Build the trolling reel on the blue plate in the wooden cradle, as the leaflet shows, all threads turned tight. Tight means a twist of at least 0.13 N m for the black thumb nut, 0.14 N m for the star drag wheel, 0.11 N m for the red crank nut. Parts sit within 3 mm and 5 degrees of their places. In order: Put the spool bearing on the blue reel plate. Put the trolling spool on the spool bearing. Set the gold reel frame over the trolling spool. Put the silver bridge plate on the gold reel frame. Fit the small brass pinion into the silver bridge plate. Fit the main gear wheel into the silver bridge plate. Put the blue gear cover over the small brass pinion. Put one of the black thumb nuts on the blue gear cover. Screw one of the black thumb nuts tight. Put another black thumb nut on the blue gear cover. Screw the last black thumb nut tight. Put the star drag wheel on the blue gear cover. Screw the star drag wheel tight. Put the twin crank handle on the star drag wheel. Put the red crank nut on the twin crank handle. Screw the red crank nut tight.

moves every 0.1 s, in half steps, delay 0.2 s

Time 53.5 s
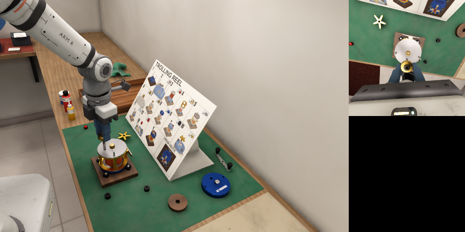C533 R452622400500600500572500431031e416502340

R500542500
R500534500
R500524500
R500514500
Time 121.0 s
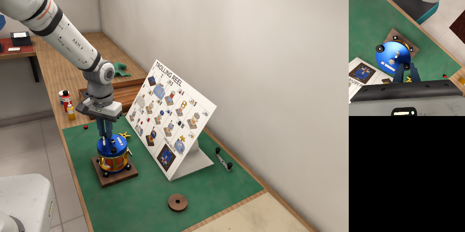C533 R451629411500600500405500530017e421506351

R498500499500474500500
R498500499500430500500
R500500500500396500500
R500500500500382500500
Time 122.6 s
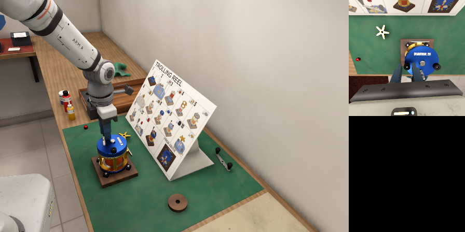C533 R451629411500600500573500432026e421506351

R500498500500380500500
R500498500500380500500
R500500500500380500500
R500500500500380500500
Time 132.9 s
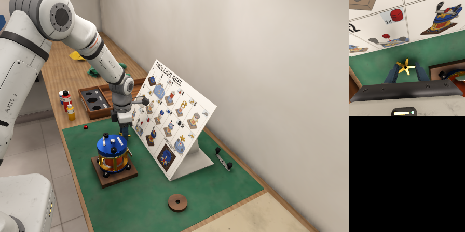C533 R460653442500600499538500407045e433528384

R493392458500482500500
R493392446500476500500
R491400433500470500500
R489406424499466502500
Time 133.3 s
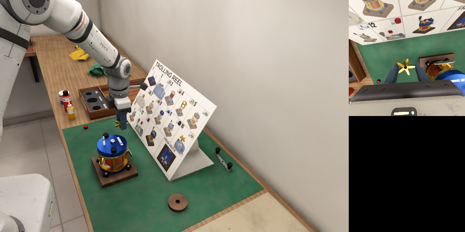C533 R459634436500600500547500412045e429518373

R488414414499466502500
R488424409498470499500
R488446405498476499500
R487468406498482499500
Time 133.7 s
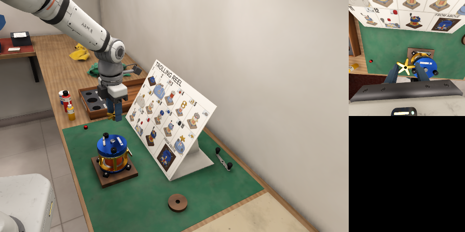C533 R456615420500600501566501425045e422507354

R488498418499488502500
R490518435499492502500
R494530460
R499526481498498499500
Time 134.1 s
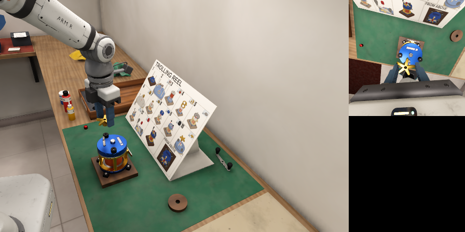C533 R454611403500600501574501433045e414501336

R499516493
hold
hold
hold
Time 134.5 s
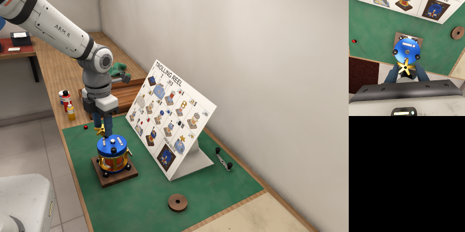C533 R453615399500600500575500434045e414501335

hold
R501504503
R501510503
R499514502
R500514500
R499516497
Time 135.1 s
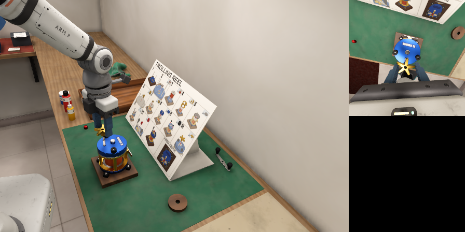C533 R453616399500600500575500434045e414501336

R500520500
R500526500
R500530500
R500528500
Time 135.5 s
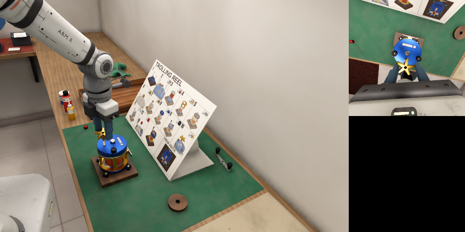C533 R453619399500600500575500434045e416501338

R500520500
R500514500
R500510500
hold
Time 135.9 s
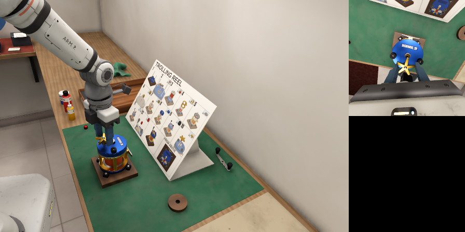C533 R453625399500600500575500434045e418502341

hold
R498502499500544500500
R499502497500588500500
R496502498500614500500
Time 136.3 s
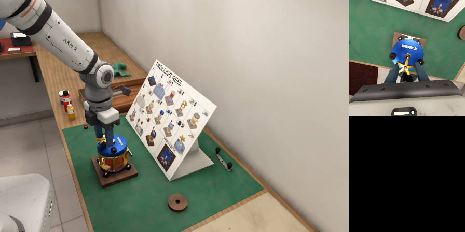C533 R453626399500600500575500434045e418503342

R496500498500616500500
R496500498500616500500
R498502499500616500500
R497502501500614500500
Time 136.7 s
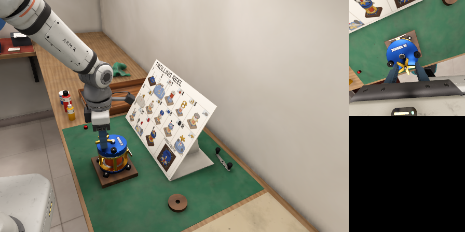C533 R453626399500600500506500400045e418502342

R497502501500614500500
R497502501500614500500
R499500502500616500500
R499500502500616500500
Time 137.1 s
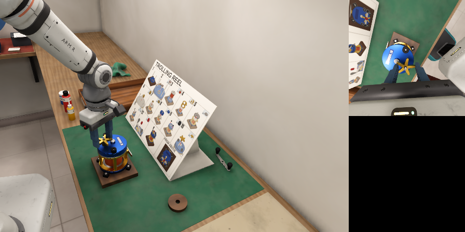C533 R452626399500600500433500426045e418502342

R499502502500614500500
R501500503500614500500
R501500503500608500500
R502500501500570500500
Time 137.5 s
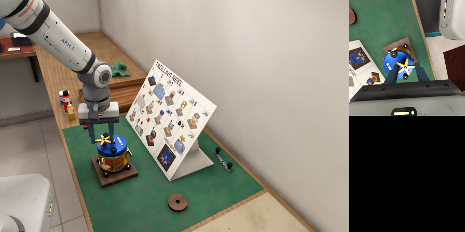C533 R451626399500600500401500487045e417502342

R500500500500528500500
hold
hold
R501500498500500500525
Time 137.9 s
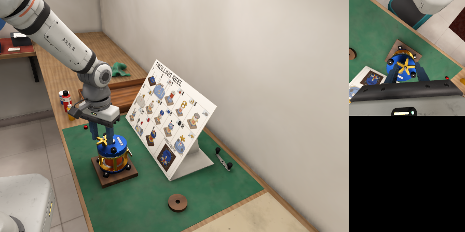C533 R451626400500600500407500537045e418503342

hold
hold
hold
hold
hold
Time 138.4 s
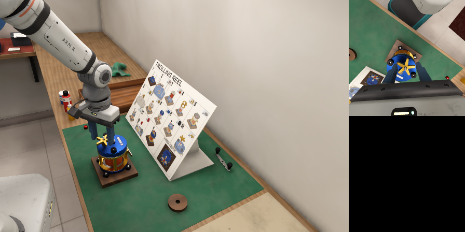C533 R452626400500600500407500537060e418503342

R500500500500494500500
R500500500500456500500
R501500498500414500500
R502500496500390500500
